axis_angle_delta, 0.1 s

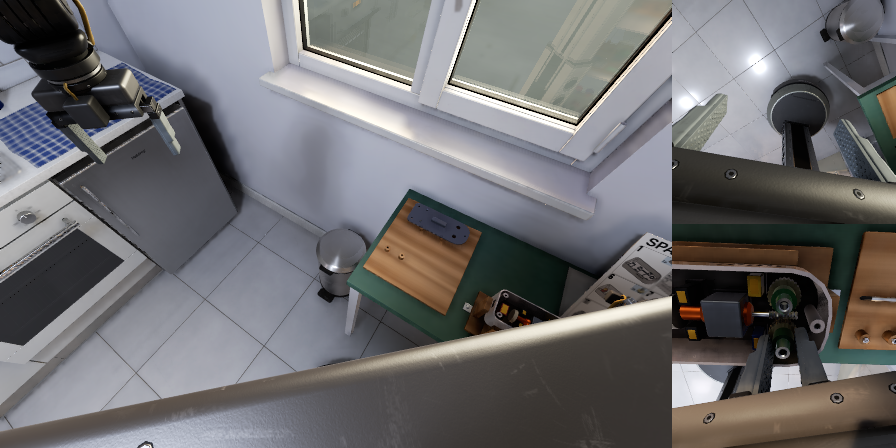R 138 -551 111, 0 0 -100, -48 -88 0, 23. L 531 252 481, 0 0 -100, 0 -100 0, 110. Base. Camera 119 -13 802, 54 -10 -84, -18 -98 0

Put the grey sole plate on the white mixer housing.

right position: 0.0 0.0 1.6; gripper: 3.4
left position: 0.0 0.0 0.0
base: 0.0 0.0 0.0
